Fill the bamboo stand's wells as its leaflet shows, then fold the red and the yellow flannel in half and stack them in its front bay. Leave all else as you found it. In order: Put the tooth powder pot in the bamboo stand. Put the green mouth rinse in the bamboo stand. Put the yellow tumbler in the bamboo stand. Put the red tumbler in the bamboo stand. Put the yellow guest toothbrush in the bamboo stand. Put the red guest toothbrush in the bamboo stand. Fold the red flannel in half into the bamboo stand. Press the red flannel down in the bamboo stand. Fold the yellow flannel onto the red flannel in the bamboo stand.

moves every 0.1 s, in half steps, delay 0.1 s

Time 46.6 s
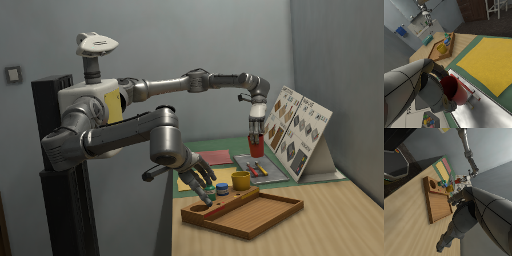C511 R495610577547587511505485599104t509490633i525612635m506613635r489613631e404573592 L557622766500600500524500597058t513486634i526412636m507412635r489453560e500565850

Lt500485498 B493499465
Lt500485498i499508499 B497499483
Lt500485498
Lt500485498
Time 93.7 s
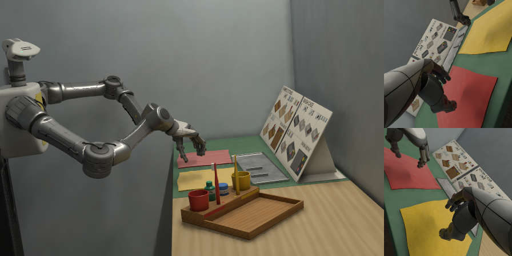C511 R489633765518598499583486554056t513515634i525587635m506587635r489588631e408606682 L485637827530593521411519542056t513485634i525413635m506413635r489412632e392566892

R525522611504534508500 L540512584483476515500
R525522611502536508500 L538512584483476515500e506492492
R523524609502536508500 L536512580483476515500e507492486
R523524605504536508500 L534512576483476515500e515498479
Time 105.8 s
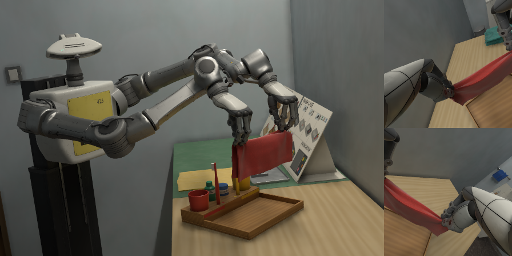C511 R528585612501600500563499422000t516537634i526550634m509554637r489551632e432575626 L565585643501600499437501578000t517459635i524447635m504447636r489449632e514532747

Rt504532486 Lt504467484 B519495471
Rt504532486 Lt504467484 B513496479
Rt504532486 Lt504467485 B508498488
Rt504532486 Lt504467485
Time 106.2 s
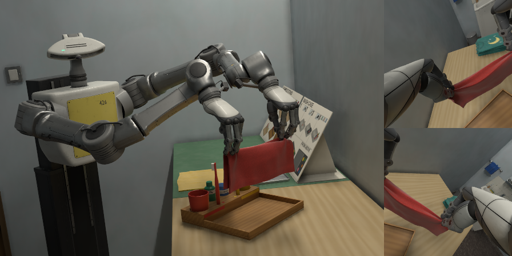C511 R521585591501600500556499417000t516537634i526550634m509554637r489551632e426575615 L560585619501600499445501583000t517459635i524447635m504447636r489449632e519532728

Rt504532486 Lt504467485
Rt504532486 Lt504467485
Rt504532486 Lt504467485
Rt504532486 Lt504467485
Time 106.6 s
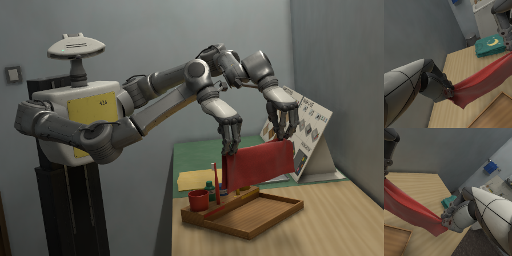C511 R520585590501600499555499416000t516537634i526550634m509554637r489551632e426575614 L560585618501600499445502584000t517459635i524447635m504447636r489449632e519532726

Rt504532486 Lt504467485
Rt504532486 Lt504467485
Rt504532486 Lt504467485
Rt504532486 Lt504467485
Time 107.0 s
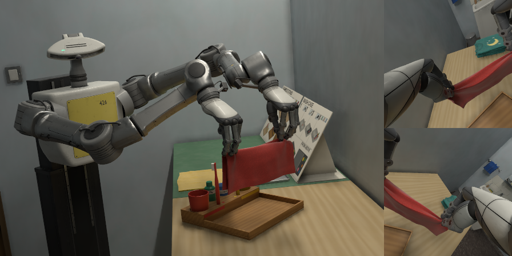C511 R520585590501600499555499416000t516537634i526550634m509554637r489551632e426575614 L560585617501600499445501584000t517459635i524447635m504447636r489449632e519532726

Rt504532486 Lt504467485
Rt504532486 Lt504467485
Rt504532486 Lt504467485
Rt504532486 Lt504467485
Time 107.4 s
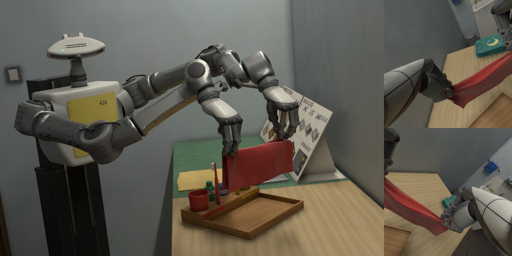C511 R520585590501600499555499416000t516537634i526550634m509554637r489551632e426575614 L560585618501600499445501584000t517459635i524447635m504447636r489449632e519532726

Rt504532486 Lt504467485
Rt504532486 Lt504467485
Rt504532486 Lt504467485
R496500504t504532486 L496500506t504467485
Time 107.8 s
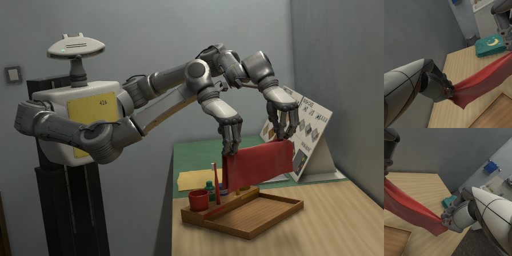C511 R520585590501600499555499416000t516537634i526550634m509554637r489551632e426575614 L560585618501600499445501584000t517459635i524447635m504447636r489449632e519532726

R491506524500498500500t504532486 L487506527500498500500t504467485
R484516545500494500500t504532486 L479516553500494500500t504467485
R479528567500492500500t504532486 L470528577500492500500t504467485
R474540577500492500500t504532486 L466540590500492500500t504467485
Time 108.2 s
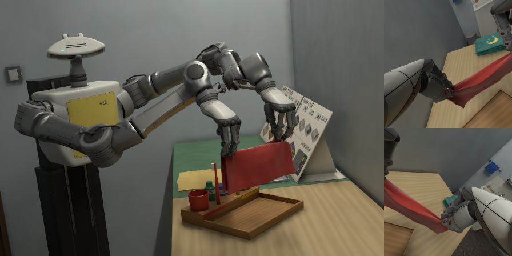C511 R519587594501600499557499418000t516537634i526550634m509554637r489551632e425579613 L558587623501600499444502583000t517459635i524447635m504447636r489449632e522531732

R474550583500490500500t504532486 L463550594500492502500t504467484e520502585
R474554581502490502500t504532486 L465554594500490502500t504467484
R474554579502492502500t504532486 L465556592502490502500t504467484
R474556579502492500500t504532486 L463558592502490502500t504467484
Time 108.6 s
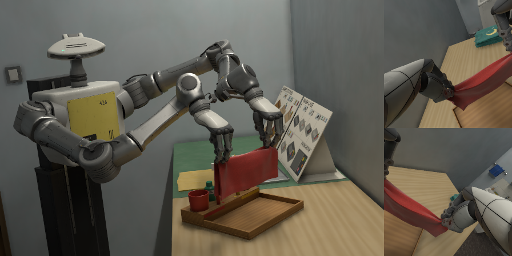C511 R514597611501600499562498422000t516537634i526550634m509554637r489551632e422591615 L551596642501600498438503579000t517459635i524447635m504447636r489449632e526531752

R474560579502490500500t504532486e487552515 L463560592502492502500t504467484
R476560577500490502500t504532486 L466562588502492500500t504467484
R479560567500490502500t504532486 L468562579502490500500t504467484
R485560553502490502500t504532486 L473562563502490502500t504467484
